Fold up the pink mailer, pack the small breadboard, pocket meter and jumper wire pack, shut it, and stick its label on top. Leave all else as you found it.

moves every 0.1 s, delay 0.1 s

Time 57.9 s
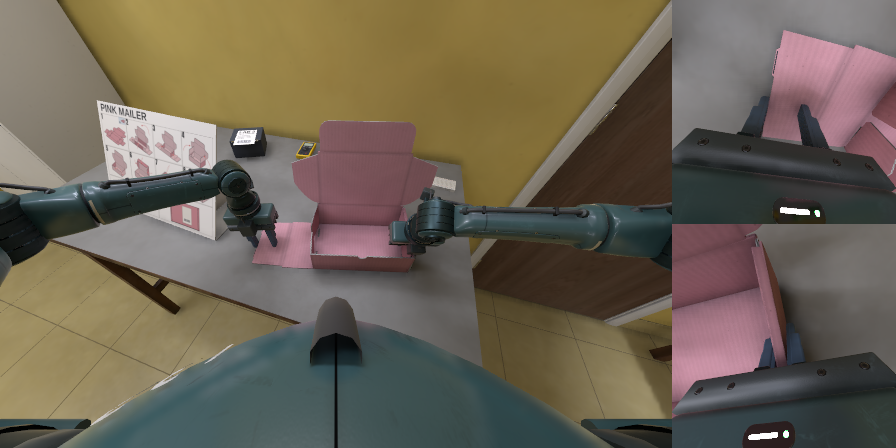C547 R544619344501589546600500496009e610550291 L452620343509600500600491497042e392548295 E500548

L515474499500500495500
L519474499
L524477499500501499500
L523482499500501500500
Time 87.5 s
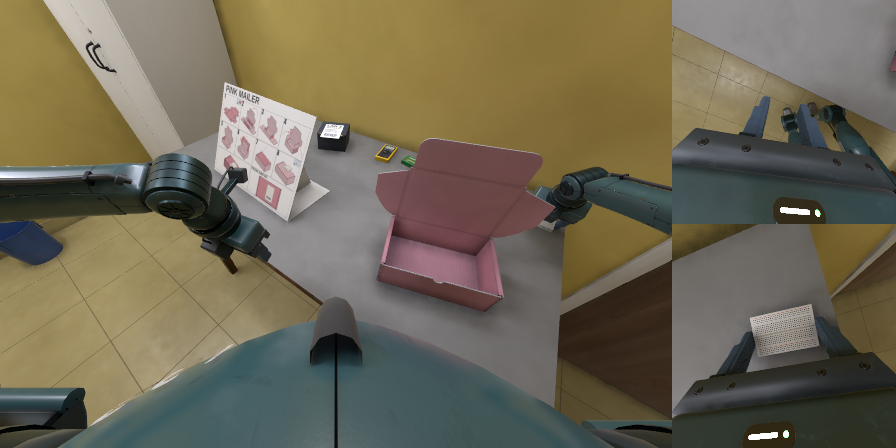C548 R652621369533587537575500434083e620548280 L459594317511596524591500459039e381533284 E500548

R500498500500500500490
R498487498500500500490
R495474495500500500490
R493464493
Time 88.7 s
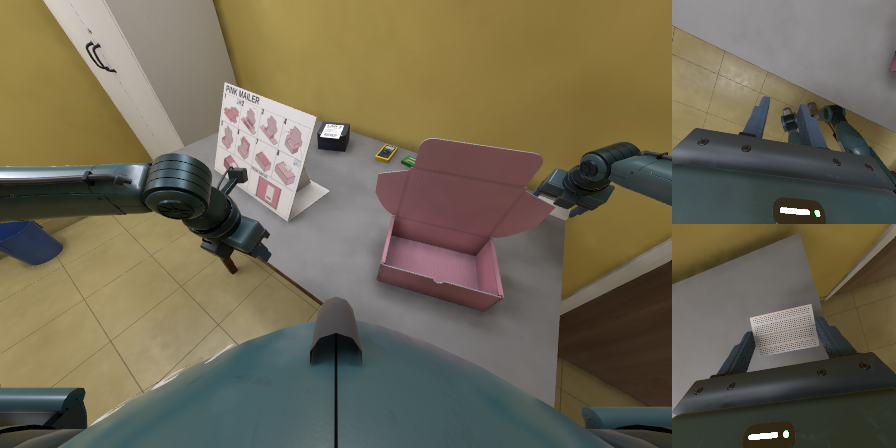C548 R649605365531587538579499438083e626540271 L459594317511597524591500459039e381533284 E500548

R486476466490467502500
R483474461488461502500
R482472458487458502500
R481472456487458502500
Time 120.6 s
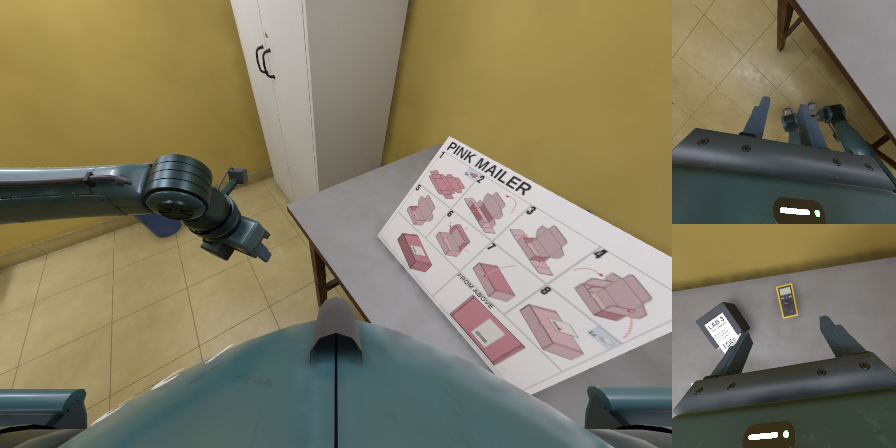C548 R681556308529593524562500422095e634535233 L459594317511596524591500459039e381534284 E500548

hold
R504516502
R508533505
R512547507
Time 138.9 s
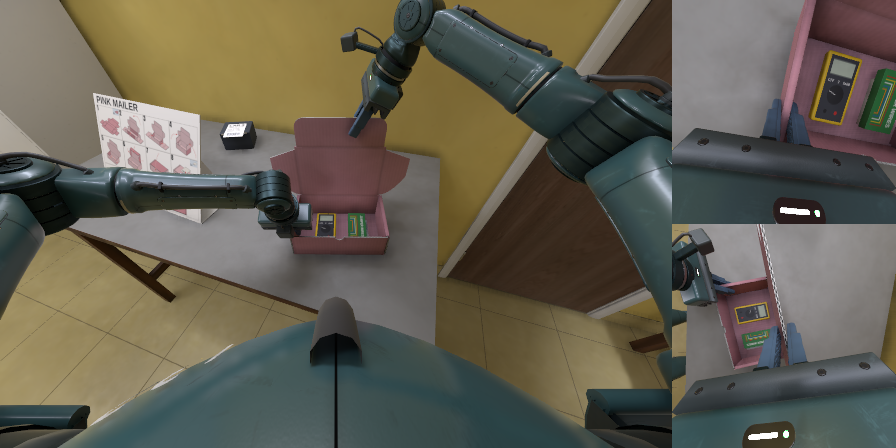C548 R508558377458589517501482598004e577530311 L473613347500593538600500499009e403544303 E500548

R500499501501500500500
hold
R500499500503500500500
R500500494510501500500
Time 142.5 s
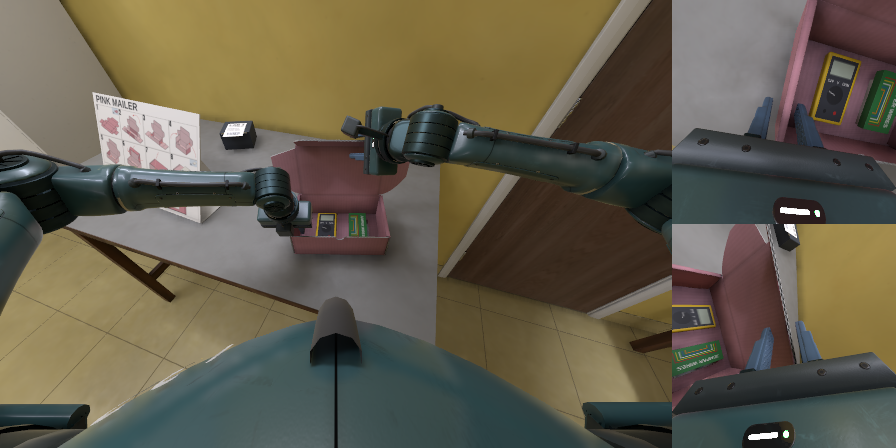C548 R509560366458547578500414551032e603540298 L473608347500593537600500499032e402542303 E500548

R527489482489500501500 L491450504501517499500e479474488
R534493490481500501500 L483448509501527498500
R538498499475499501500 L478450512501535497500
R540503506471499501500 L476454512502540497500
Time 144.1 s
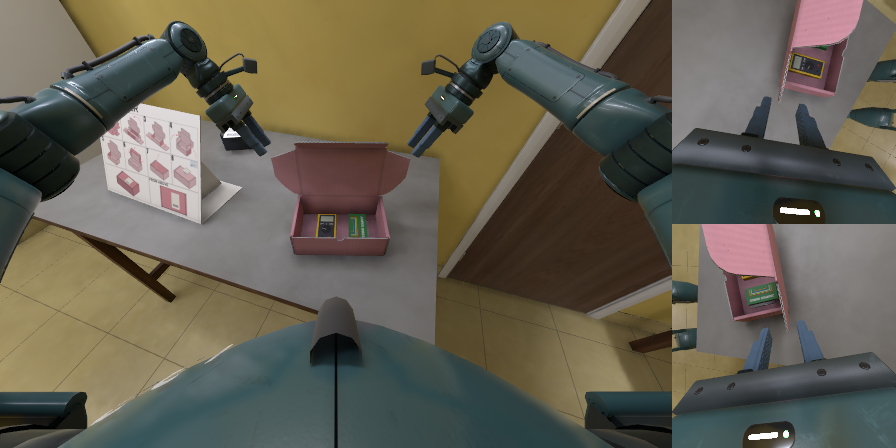C547 R545569376453588499501502600036e592533306 L457569375547588498499498400036e408533306 E500548

hold
L500500501
hold
hold
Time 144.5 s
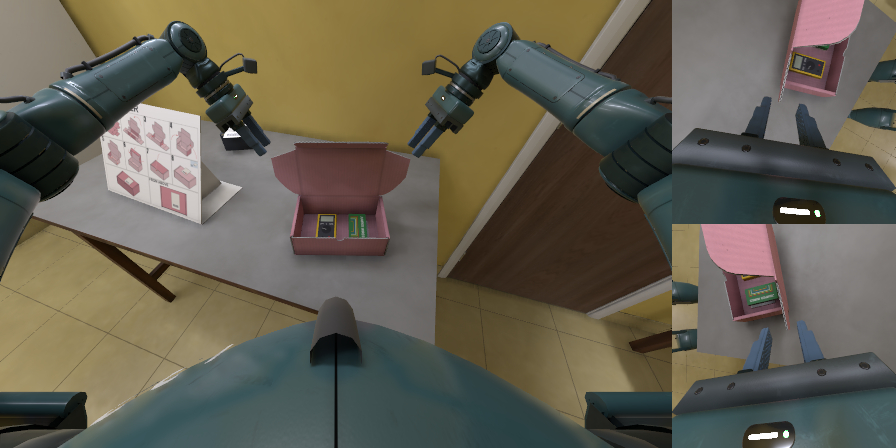C548 R545569376453588499501502600036e592533305 L457569376547588498500498400036e408533306 E500548

R496512501 L506512502500502500500
R491524502500499500500 L513524504500504500500e512507506
R489527502 L514527503
R491519501500500500464 L511519501500501500464
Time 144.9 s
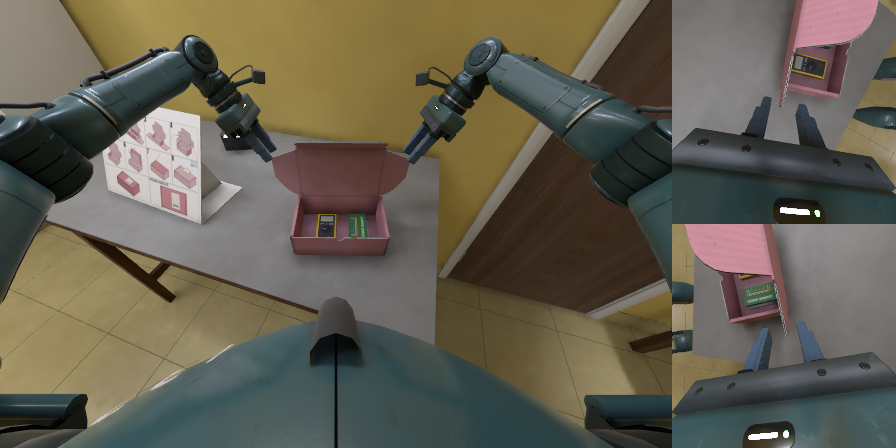C548 R543576376453588498500502600036e591536306 L461576377547588496496498400036e411535307 E500548

R495509499 L506510499
hold
hold
hold
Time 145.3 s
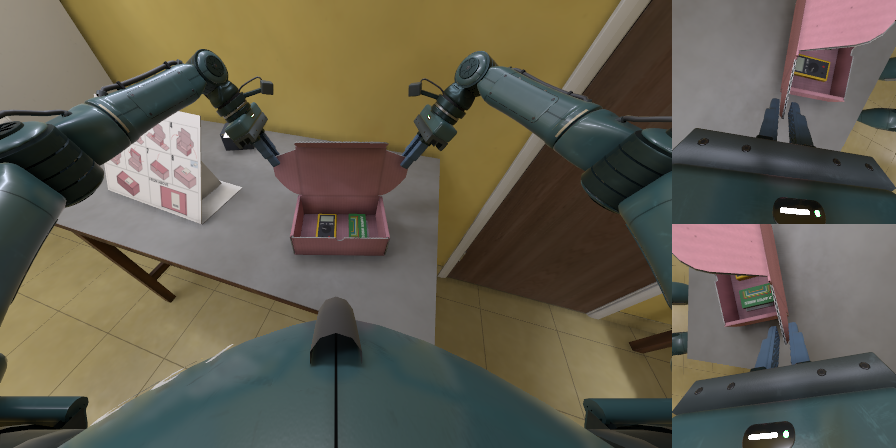C548 R541578376453588499501502600006e591538306 L463579376547588496496498400005e412537308 E500548

hold
R500500500500501500500 L499500499500499500500
R499500496501508500500 L500500496501491500500
R499500491502516499500 L500500491502482500500
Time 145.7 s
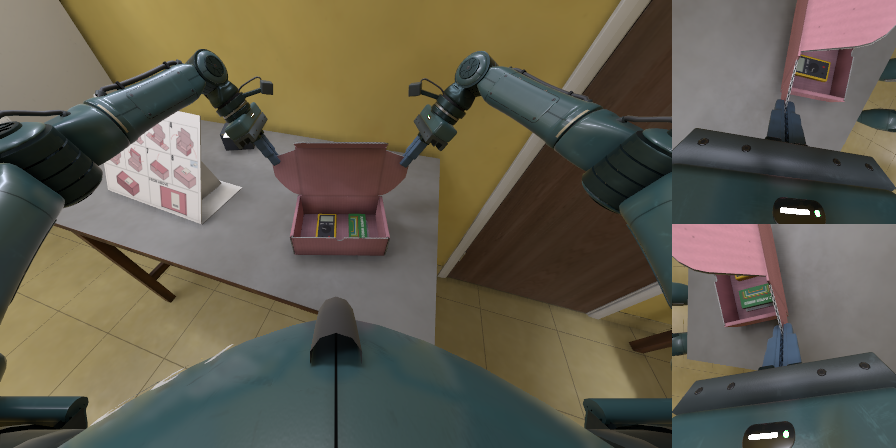C548 R541578376453588501505501600002e593538305 L463579376547588499501498400002e409537307 E500548

R498500487502525499500e533497481 L502500487502474500500
R496500487501531499500e530494480 L503500485501468500500e468495481
R494500487500536499500e524492482 L506500485500464500500e475490483
R493500487499538499500e517490486 L508500486499462499500e483488487
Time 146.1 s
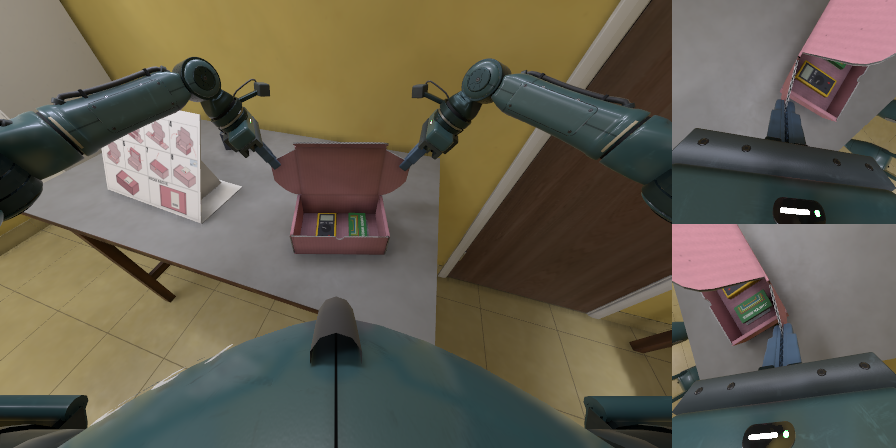C548 R540578371458588522545499589002e606536297 L464578370542588521543501410002e395535299 E500548

R491500487499539499500 L510501486499462499500e492487493
R489500488500539499500 L512501487499462499500e500487499
R487502488502539500500 L513502487501461499500e505489503
R486503487505539501500 L514504486504461498500
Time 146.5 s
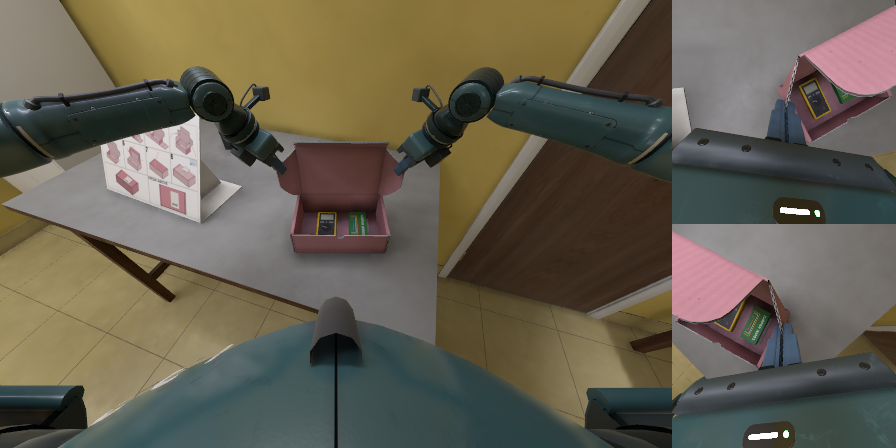C548 R535578365476587543586499552002e608531295 L468578365525587542584502446002e394529297 E500548

R485504486508538502500 L514506485508463497500
R485506487511537503500 L514508485510464496500
R486509486515535505500 L514511485514465494500
R488512485520531507500 L512515484518469493500
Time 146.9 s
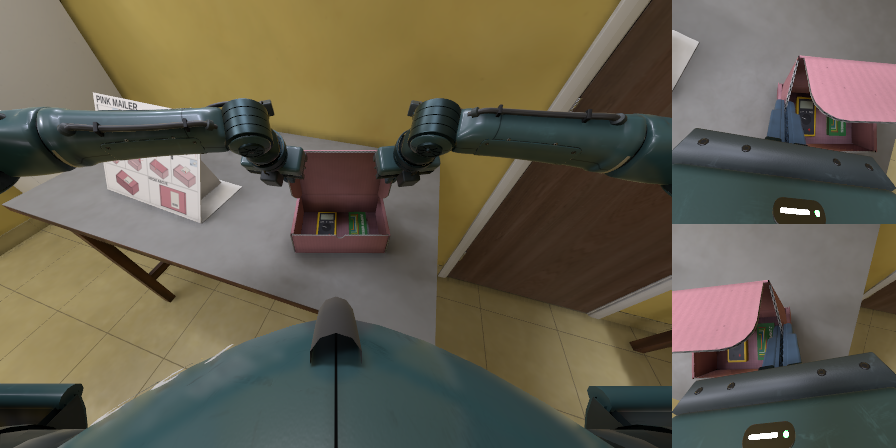C548 R529580359500578563600499501002e600532301 L475580359502577563600501496002e402530302 E500548

R491516484524523507500 L508519483522477493500
R494519484527515505500 L504522483525485494500
R498522484528507503500 L501525483527493496500
R500523485528502501500e486530504 L498526484527498498500e515531504
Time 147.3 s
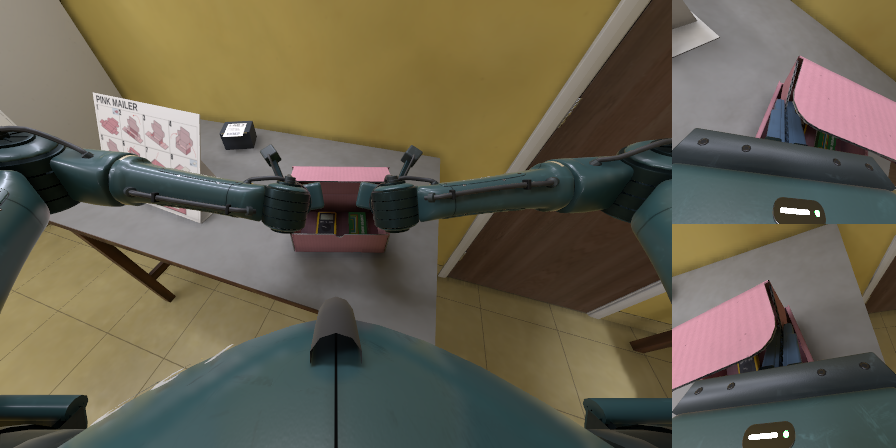C548 R526588352511550586597512481002e593543305 L477588352491549586598489516002e410541307 E500548

R502524487528498497500e486528503 L496528486527502502500e514528503
R504523490525495494500e490530499 L494526490524505505518e510531498
R503515494516496495500e497522497 L495518494515504504500
L497508497506501502500
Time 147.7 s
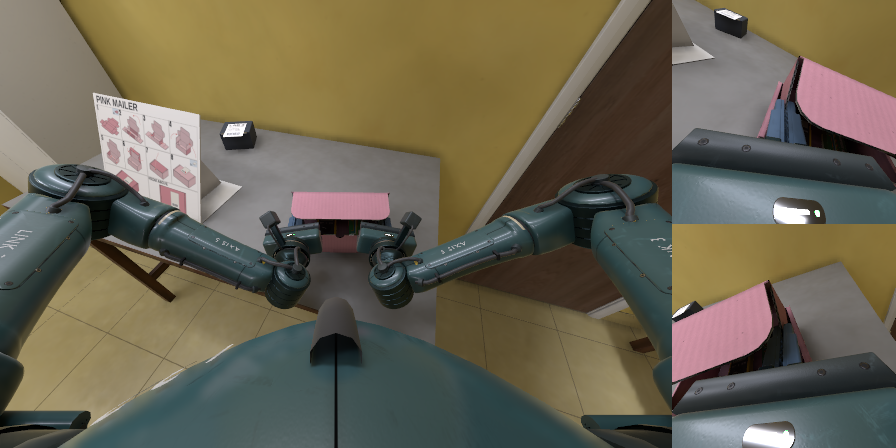C548 R527597347508518598599511490002e589554305 L476598347495518598599489507012e413552307 E500548

hold
L499500497
L497497483499500501500e492510494
L492495471498502502500e480517486
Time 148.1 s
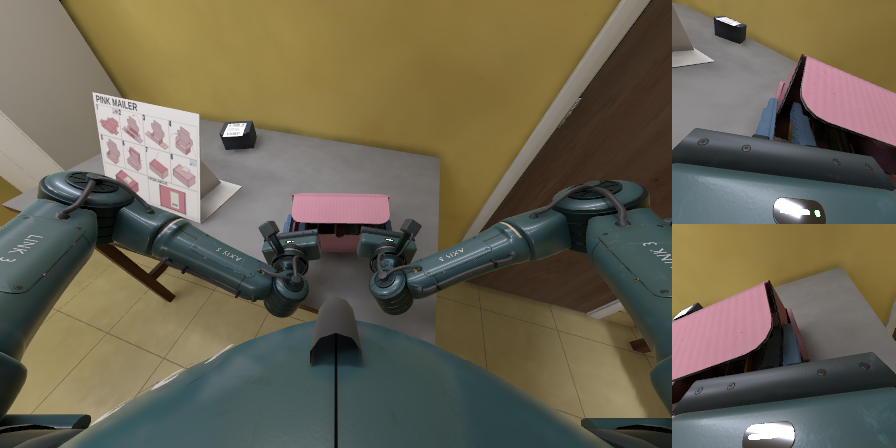C548 R527597348508519598599511490002e589554304 L476597344495517598599489507020e412554306 E500548

L473494481497507505500e452508471
L456494501495512510500e431481461
R500500500501500500500 L457492519493520516500e432454458
L471489527490526521500e447441460
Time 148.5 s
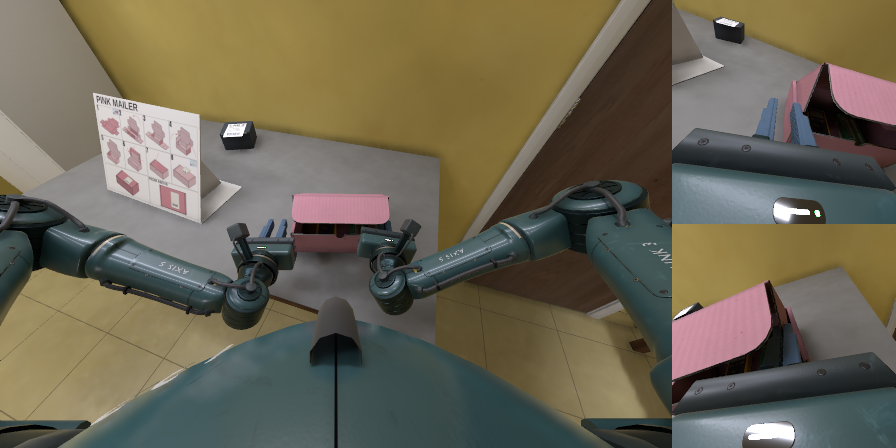C548 R527597348508518598599511490002e590554305 L462595343509525597599503490020e390548292 E500548

Re499501500 L487488531487530524500e466441467
L499486533486533526500e482449477
L506486532486533526500e500450493
L509486529487532524500
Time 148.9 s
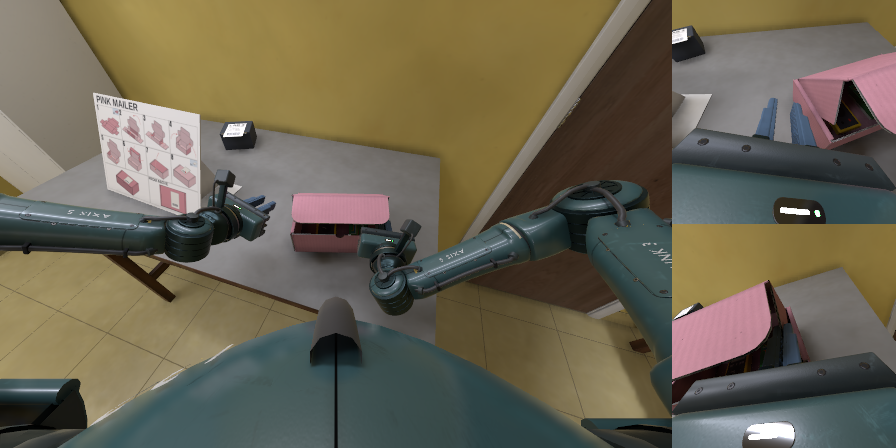C548 R527598348508518598599511490002e589554305 L459590356535550579578531446020e381526283 E500548

L508487526489528521480e541427518
L507490520493519514500e539447516
L507496513495511509500e527475512
L508502509496508507500e519490511
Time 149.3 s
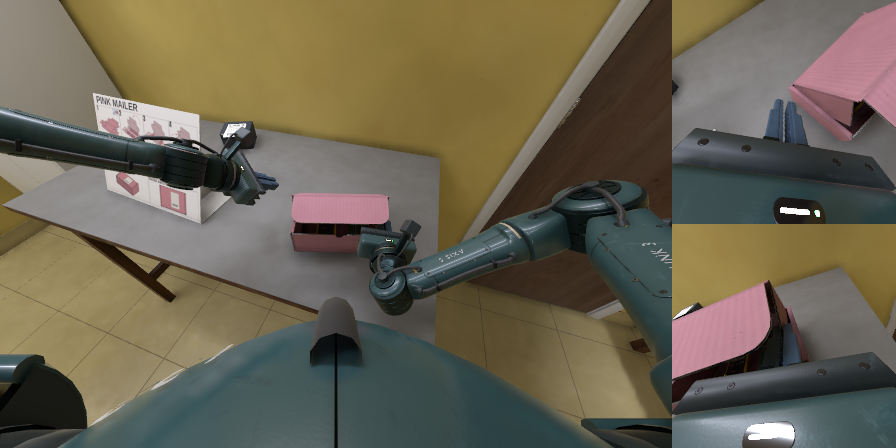C548 R527598348508518598599511490002e589555305 L462586365543567561550538422000e394505289 E500548

L509501509497508506500e517493510
L509501510497507506500e517495510
L509501510497507506500
L509502509497508506500
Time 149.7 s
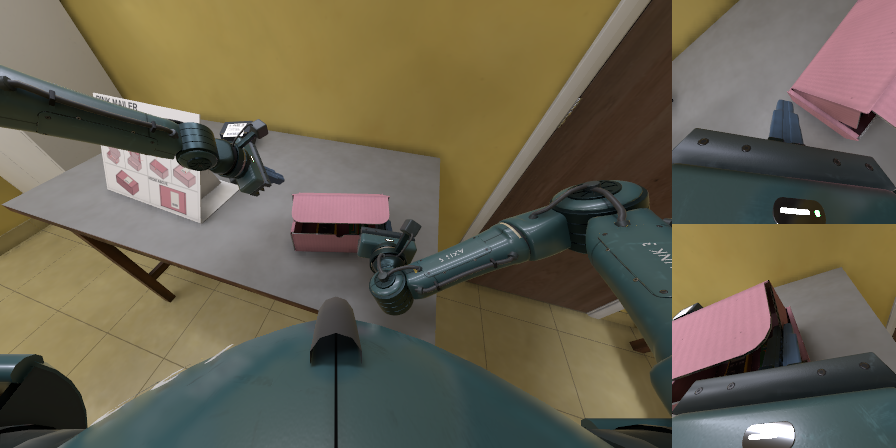C548 R527597348508518598599511490002e589554305 L466586369542573553538539416000e402503293 E500548

L513504511497509507500
L525511518496512509500e510536523
L541517525495515512500e530542534
L548523528494515513500
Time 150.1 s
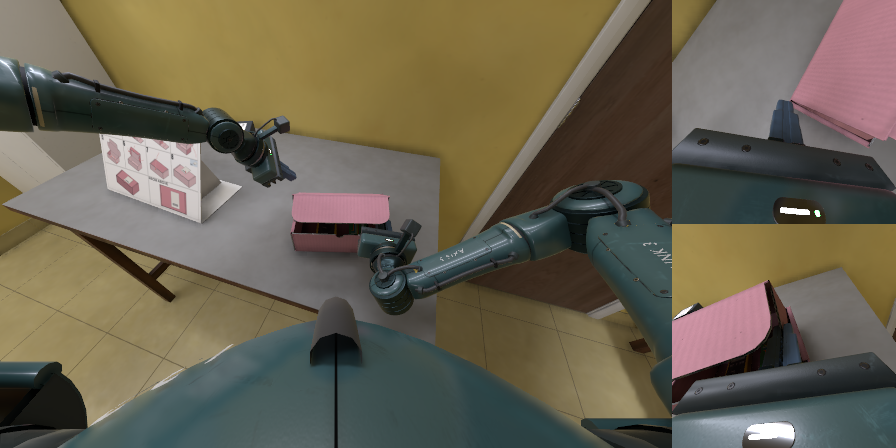C548 R527597348508518598599511490002e589554305 L476591376540582541518537409000e407516303 E500548

L550523525494514512500
L547526512496511509500
L539527500497507505500
L522526494e522513506
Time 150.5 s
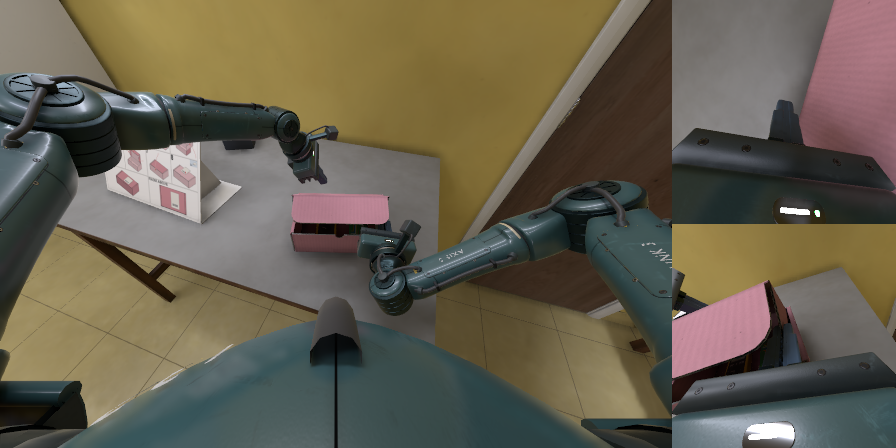C548 R527598348508518598599511490002e589555305 L495602381535589528499531405000e428529312 E500548

L508521495e509506502
L501512497500500500500
hold
hold
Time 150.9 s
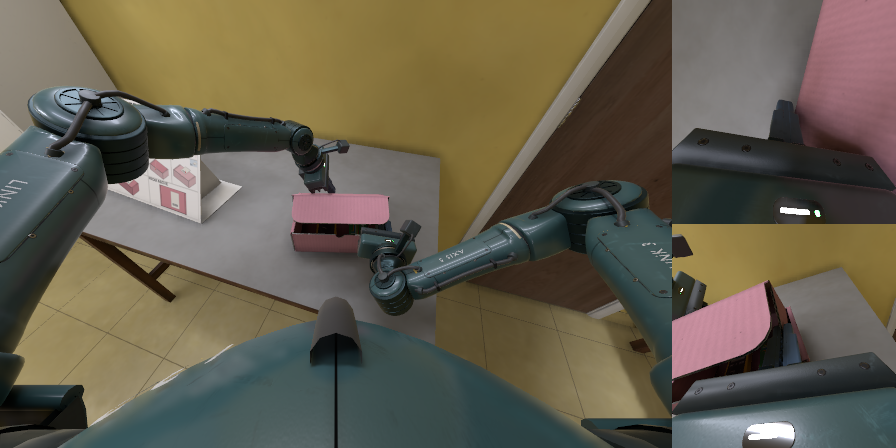C548 R527598348508518598599511490002e589555305 L497606380535590527498529404000e431530313 E500548

hold
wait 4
R500498500501500500518
hold
hold
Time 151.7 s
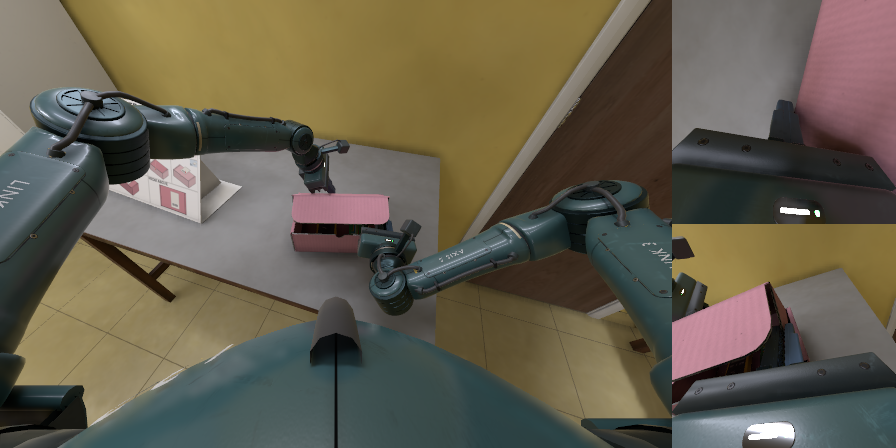C548 R527597348508517598599511490014e589554305 L497606380535590527498529404000e431530313 E500548

R499501500
R499501497
R499498486
R495495473498500501500e503514495
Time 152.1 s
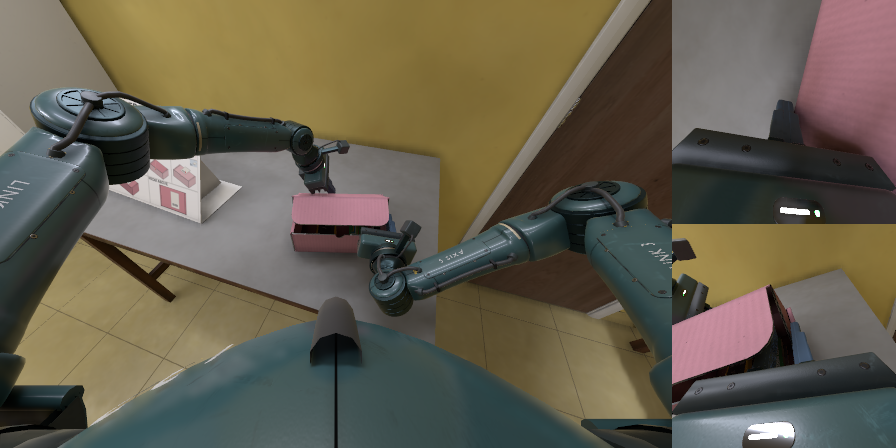C548 R527597345508517598599511490020e589555304 L497607380535590527498529404000e431530313 E500548

R484493464494499502500
R472493463489498503480
R462490466484495505500
R459486472479493507500e478502508
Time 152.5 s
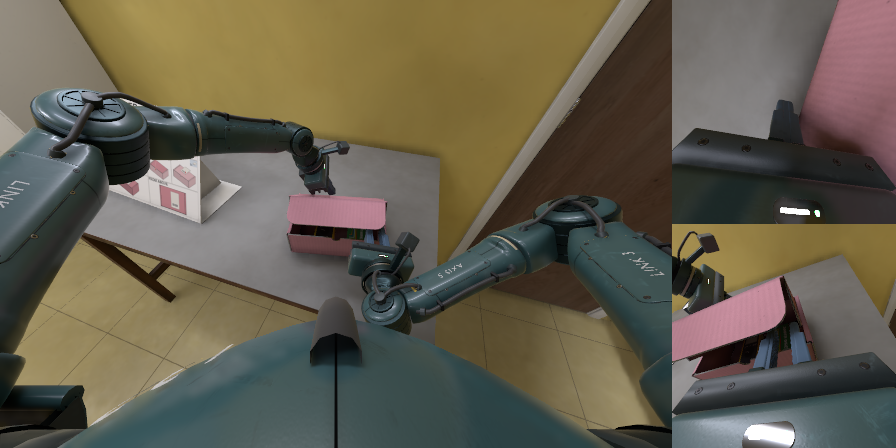C548 R517594331503532595599514492008e584562305 L497607380535590527498530405000e431530313 E500548

R461477484472491509500e490491507
R464471496467489510500e502484505
R471469509466489511500e511481502
R479475517471490510500e513483500
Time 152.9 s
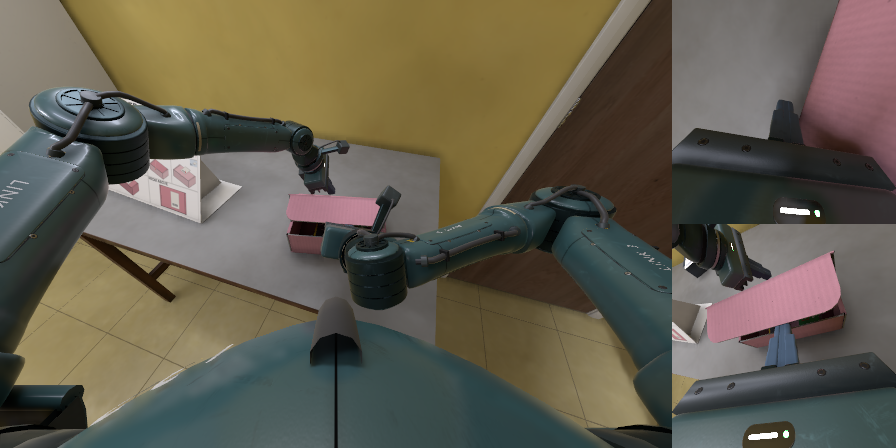C547 R502583327485568571597525497000e582556307 L497606380535590527498530404000e431530313 E500548

R488494520482494508500
R496515518493497504500
R500524515 L502502496502500499500
R501522513 L503500494503500499500
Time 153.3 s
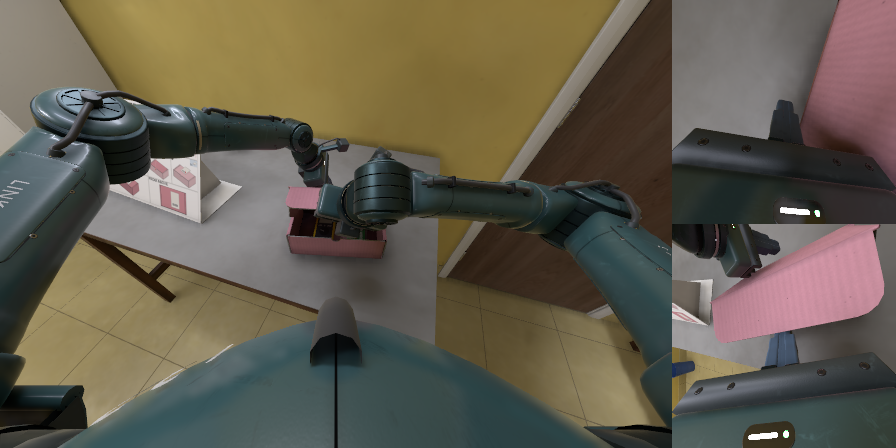C547 R499585333475578558595531498000e586557305 L497605380534590526497529404000e431530313 E500548

R501519513 L503501494
R501517515500501500500
R501514517 L503504498502499499500
R501512518 L503504498503498499500
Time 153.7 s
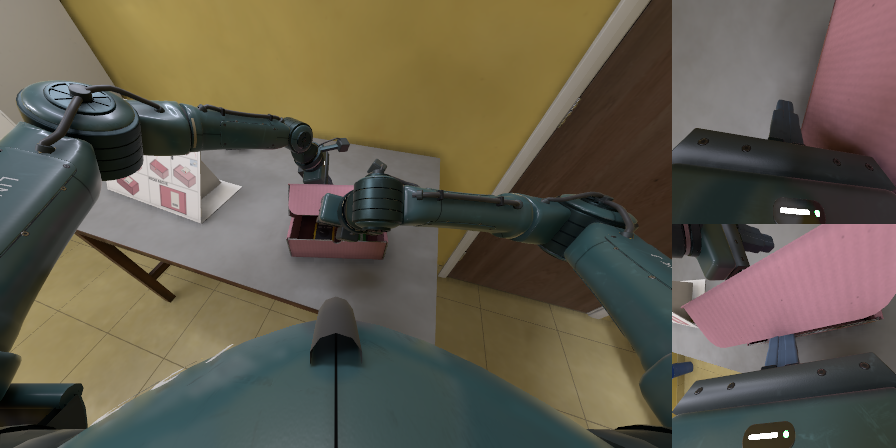C548 R499592337476578557595531498000e587560304 L497604379535590527496531405000e430529313 E500548

R501510517 L502505498504498499500
R501509516 L502505497506498499500
R500509513 L502506498509499499500
R500510508 L502506498511499499500e495492498
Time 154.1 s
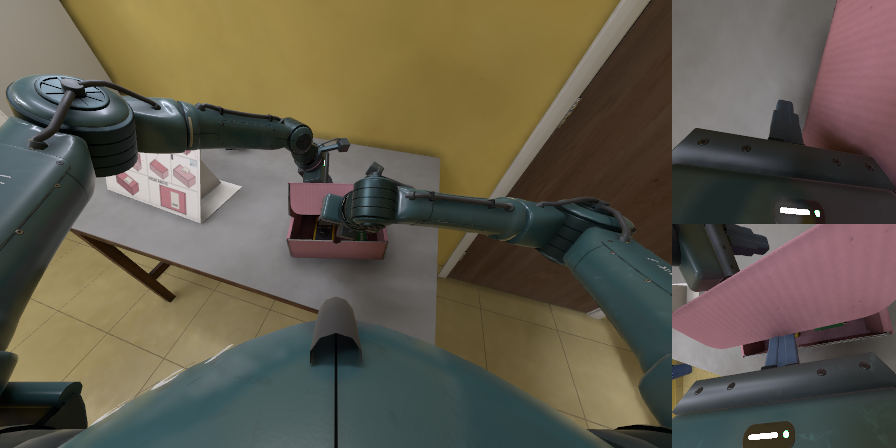C547 R499596342476578557595531498000e587562303 L497603380535588533496536407000e429526312 E500548

R500512503 L501508498512498499500e495493498
R500511500 L501508498514498499500e495494498
R499508496 L501508498517498498500e496493498
R499503495 L501508498518499498500
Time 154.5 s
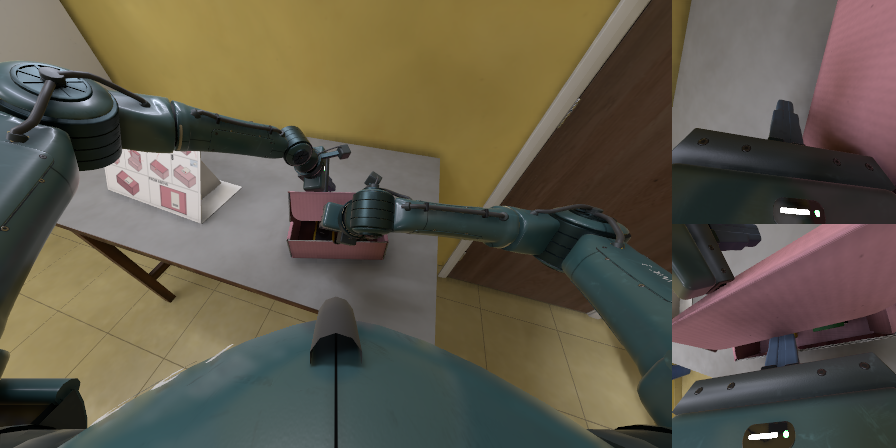C547 R499602340476579557595531497000e587565302 L497602380534581547496551414000e426523312 E500548

R499499498 L501510498513499498500
L501513498
R500496505
L500517497500497496500
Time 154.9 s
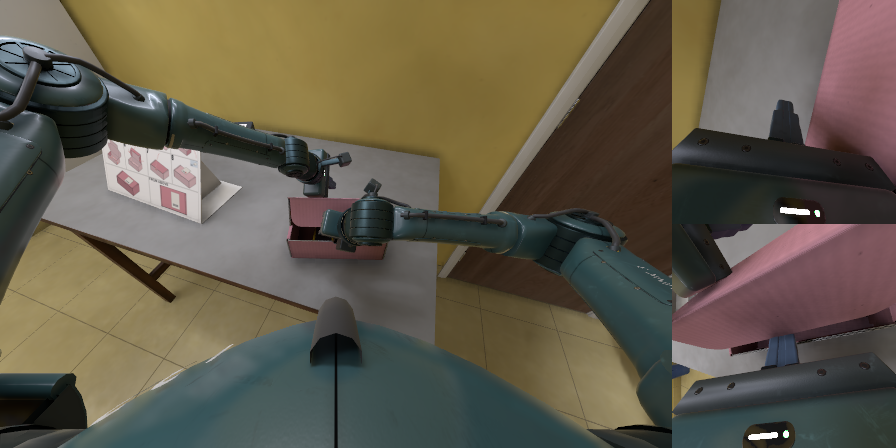C547 R499602339476579557595531497000e587566302 L498600380535576556493561421000e427520311 E500548

hold
hold
R500497503501500500500 L500508499500498498500
R501498499 L500501500499499499500e492509500
R504497493 L500502500497499499500e491514501
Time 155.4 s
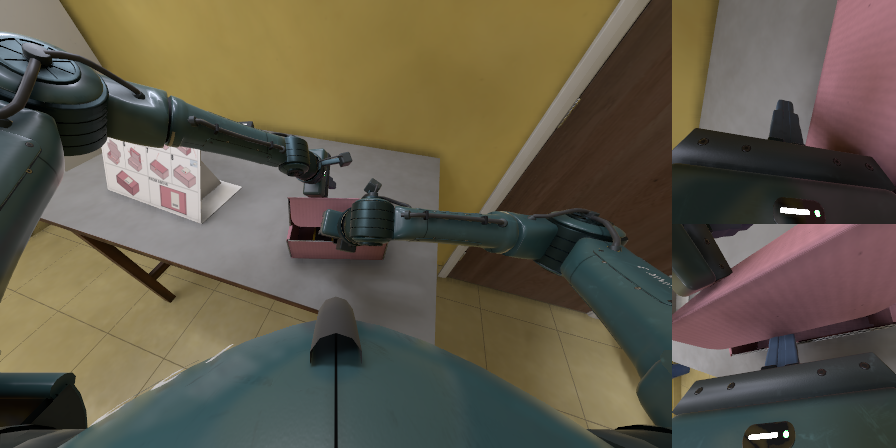C548 R499602338476579557595531498000e587566301 L498601379534578553493558419000e427520311 E500548

R505496487500500500500 L500503500497500499500e493513501
R507495483 L499506499494499499500e494514501
R506493480 L498508497491499498500e495513501
R501487479 L498510496489498498500
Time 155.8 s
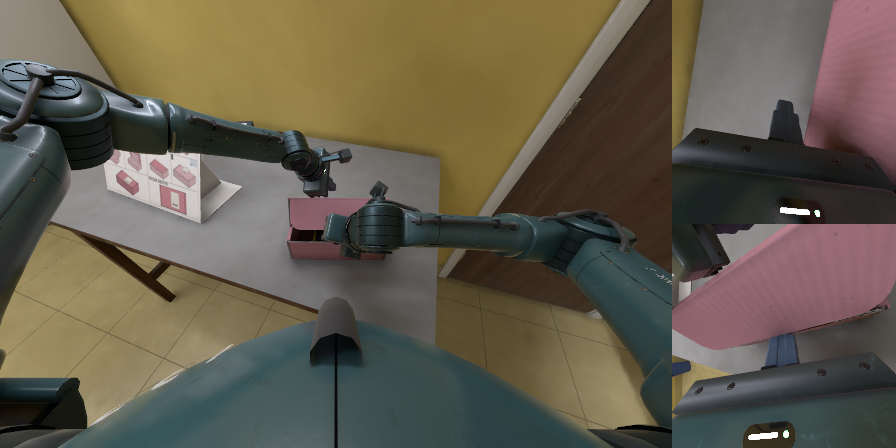C548 R501599331475579557595531498000e589565301 L498602378535582545494550413000e424525311 E500548

R494481480501500500500e490494507 L498510495488499499500
R487478484e482491512 L499510493488499499500
R485477489e479489513 L499509493489499499500
R489475495501500500500 L499507495492500499500
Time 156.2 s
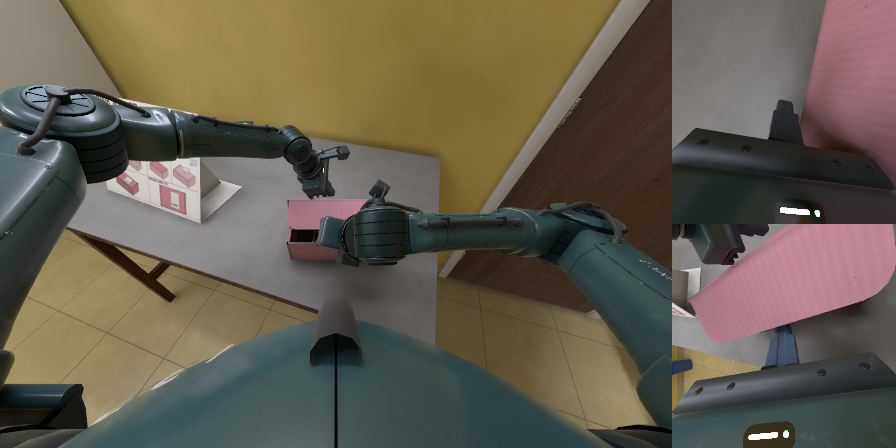C548 R497590324475578557595531498000e584562305 L497606376534589530496534406000e425530312 E500548

R496474501 L499504497495500499500
R501477505
R503481507
R503489506
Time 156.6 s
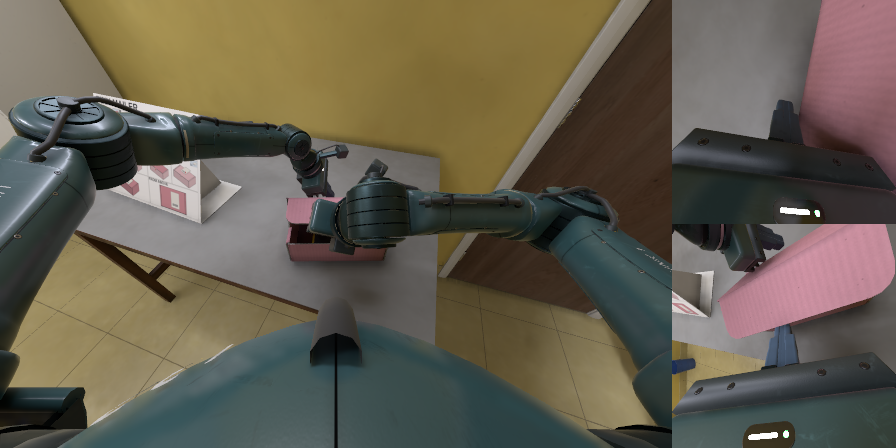C548 R496581324475578558595531499000e582558307 L497606375535590525496528404000e426532312 E500548

hold
hold
hold
R501498494
R502495486
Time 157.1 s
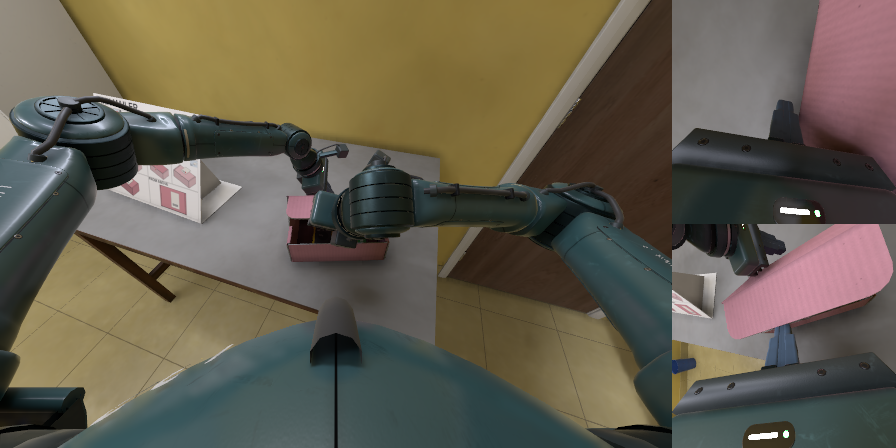C547 R497580325475578558595531499000e582557307 L497606375535590525496528404000e426532312 E500548

R502493488 L499502498502498499500
R501492497 L497500497503497499500
R501491503 L495499496503496499500
R501493506500499499500 L495499496503496499500
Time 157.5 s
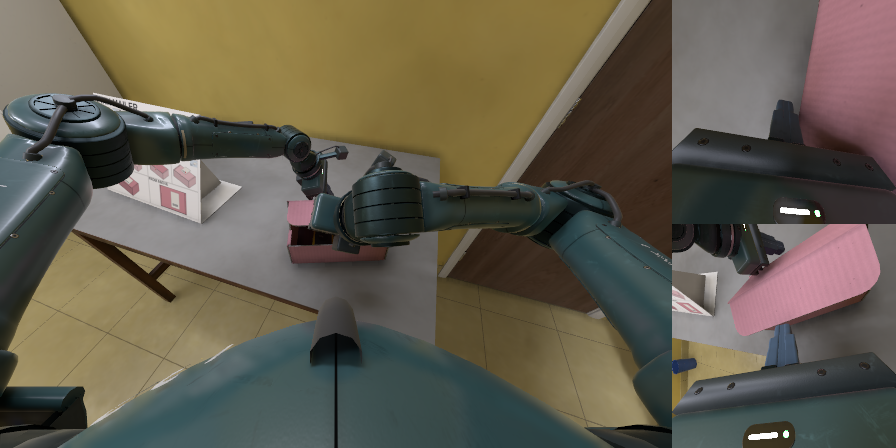C548 R497577321475578558595531499000e581556308 L496607374534590528499530405000e424530312 E500548

R501499511500498499500 L497499498
R500505517500497500500
R501512518500497500500e512502495
R501517516500497500500
